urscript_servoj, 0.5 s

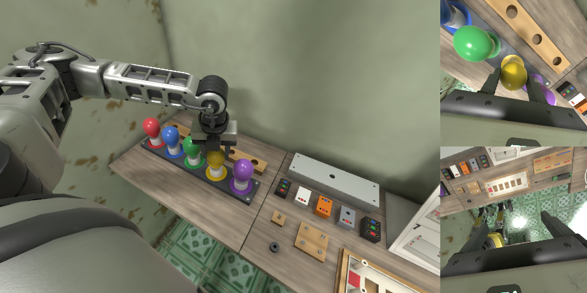R joints 13 124 20 122 -44 97 -143, 265 -305 1211, 0 0 -100, 0 -100 0, 110. L joints 83 61 -95 121 -106 82 -88, 393 245 928, 12 6 -99, 50 -87 1, 52. Torso joints 444. Base. Head 33 46. Camera 108 44 1318, 58 38 -72, 55 -84 0
servoj([0.2263, 2.1635, 0.3469, 2.1244, -0.7612, 1.6973, -2.4945]) # right
rq_move(0) # right
servoj([1.4556, 1.0581, -1.6619, 2.1111, -1.8566, 1.4332, -1.5379]) # left
rq_move(133) # left
set_torso([0.444])
set_base([0.000, 0.000, 0.0000])
set_head([0.5779, 0.7985])

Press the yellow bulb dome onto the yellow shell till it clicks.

servoj([0.2083, 2.1753, 0.3551, 2.1153, -0.7580, 1.6908, -2.4983]) # right
servoj([1.4116, 1.0482, -1.6840, 2.0865, -1.9009, 1.3937, -1.5377]) # left
rq_move(155) # left
set_torso([0.443])
set_base([0.000, 0.000, 0.0001])
set_head([0.5768, 0.7982])
